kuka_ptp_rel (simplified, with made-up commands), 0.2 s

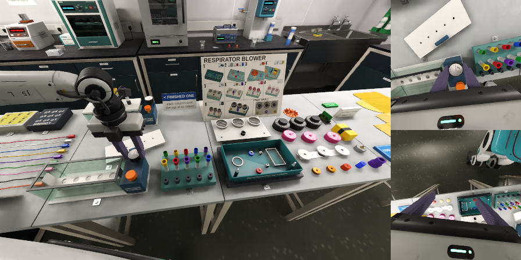R joints 165 69 -128 107 -57 115 -144, 320 -380 367, 0 0 -100, 0 100 0, 128. L joints 111 61 -114 120 -84 80 69, 386 265 114, -1 0 -100, 21 -98 0, 43. Torso joints 396. Base. Head 9 46. Camera 150 13 517, 69 11 -71, 16 -99 0

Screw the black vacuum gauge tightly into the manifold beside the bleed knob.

R: PTP_REL {A1 0.01, A2 -0.18, A3 0.05, A4 -0.09, A5 0.12, A6 0.02, A7 0.04}
L: PTP_REL {A1 0.20, A2 0.10, A3 -0.14, A4 -0.01, A5 0.03, A6 0.12, A7 -24.03}
L: GRIP(37.3)
